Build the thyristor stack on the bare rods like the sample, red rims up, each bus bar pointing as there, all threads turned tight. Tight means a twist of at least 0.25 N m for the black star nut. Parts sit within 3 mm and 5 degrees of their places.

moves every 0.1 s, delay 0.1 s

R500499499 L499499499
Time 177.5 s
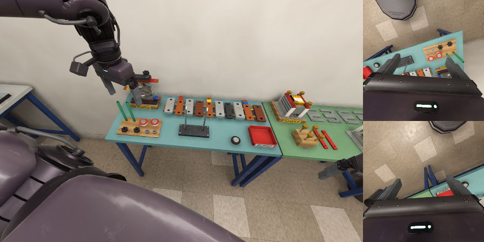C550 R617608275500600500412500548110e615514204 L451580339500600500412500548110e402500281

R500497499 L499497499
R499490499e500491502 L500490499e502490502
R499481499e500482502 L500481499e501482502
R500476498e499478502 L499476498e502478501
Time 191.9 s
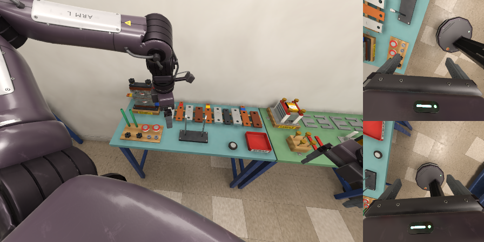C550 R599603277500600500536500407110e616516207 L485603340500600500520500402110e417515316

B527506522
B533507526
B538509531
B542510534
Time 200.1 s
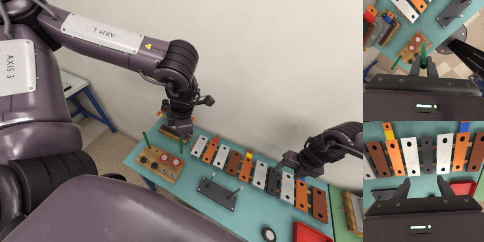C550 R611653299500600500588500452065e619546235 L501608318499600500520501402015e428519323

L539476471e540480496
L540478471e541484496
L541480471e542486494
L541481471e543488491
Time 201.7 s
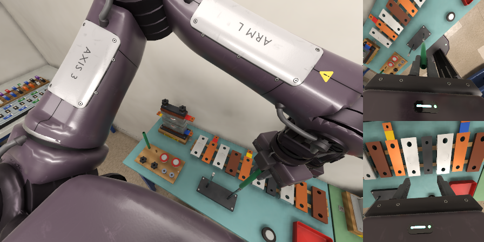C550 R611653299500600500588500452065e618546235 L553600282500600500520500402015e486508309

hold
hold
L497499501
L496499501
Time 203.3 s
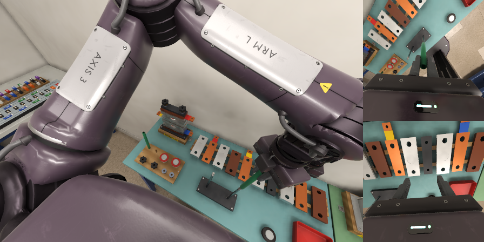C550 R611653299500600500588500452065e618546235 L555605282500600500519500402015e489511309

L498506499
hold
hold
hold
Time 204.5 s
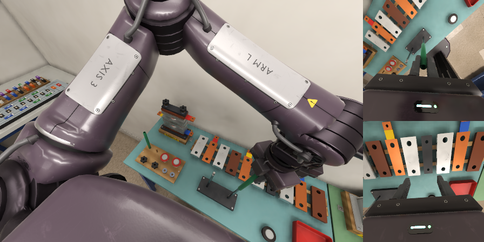C550 R612653300500600500588500452065e619547236 L557612283500600501520500402015e493514311

L497509500
L497500499
L497491499
L497481499
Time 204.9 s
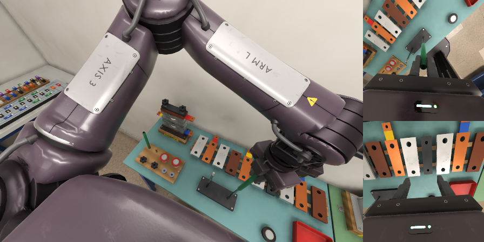C550 R611653300500600500588500452065e618546235 L555611282500600500520500402015e491514310

L496476498
L496477498
L493484498500500499500
L491490498500500498500
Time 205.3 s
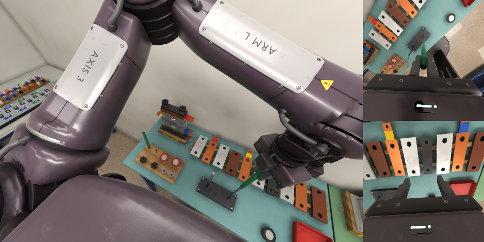C550 R611653299500600500588500452065e618546235 L555602282500600500520500402015e488510309

L493496500500500498500
L496499500
hold
hold
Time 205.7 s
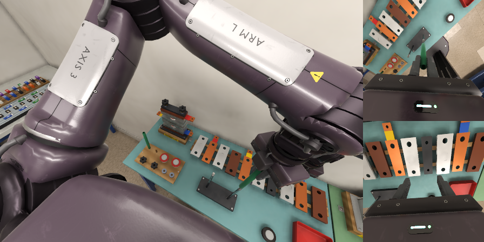C550 R611653299500600500588500452065e618546235 L553601282502600500520500402015e485509310

hold
hold
hold
hold
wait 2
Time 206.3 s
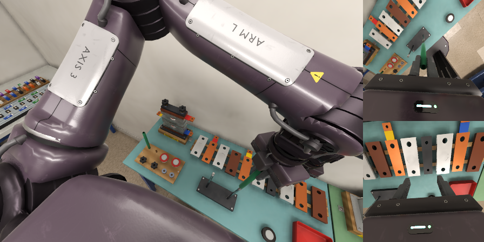C550 R611653299500600500588500452065e618546235 L553601282502600500519500402015e485509310

L501501499
L503503500
L504504500
L503504500
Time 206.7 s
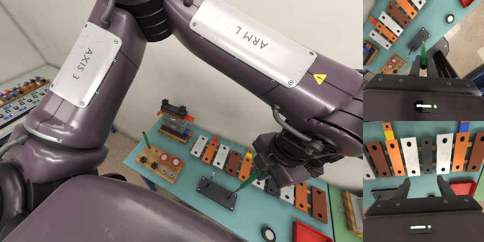C550 R611653299500600500588500452065e618546235 L554602282502600500519500402015e486509310

L501506500
L499508500
L498507500
L498506500
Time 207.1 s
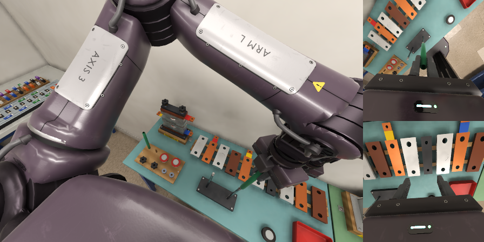C550 R611653299500600500588500452065e618546235 L555605282502600500519500402015e487511310

L498506499
L498505499
L498503499
hold
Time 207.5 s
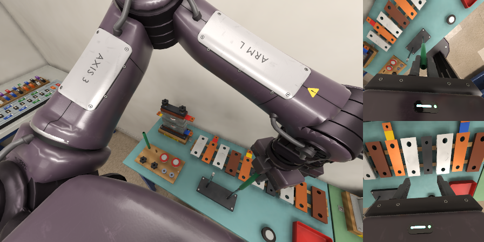C550 R611653299500600500588500452065e618546235 L555608282502600500520500402015e488512311

hold
hold
L499514500
L499526500
L499522499e508509500
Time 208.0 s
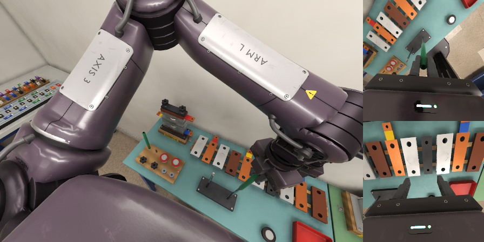C550 R611653299500600500588500452065e618546235 L555610282502600500519500402015e489513311

L498512499e504504499
hold
L498500499
hold
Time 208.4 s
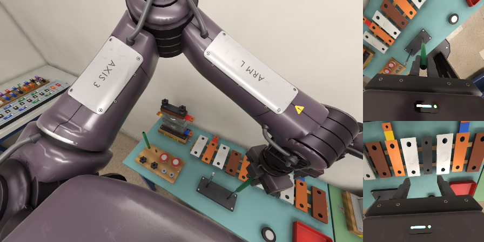C550 R611653299500600500588500452065e618546235 L555617282502600500519500402015e491516311

hold
L498513499
L499528499
L499541499
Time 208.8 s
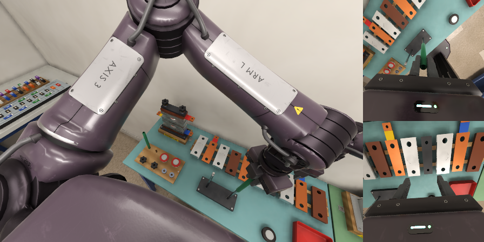C550 R611653299500600500588500452065e618546235 L555619282502600500520500402015e492517312

L499548500
L498551499
L498550499
L498542499
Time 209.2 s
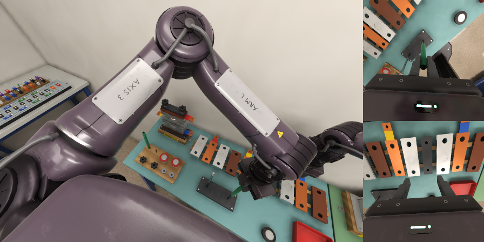C550 R611653299500600500588500452065e618546235 L555640282502600500520500402015e499529313

L498533499
L498522499e504521502
L498514499500500500521e501517503
L498506499e500510502
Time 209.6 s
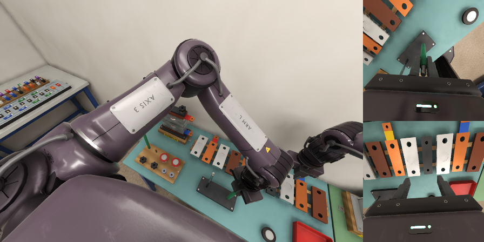C550 R611653299500600500588500452065e618546235 L555655282502600500519500402015e503540313

L498501499e500504501
Le500503501
hold
hold
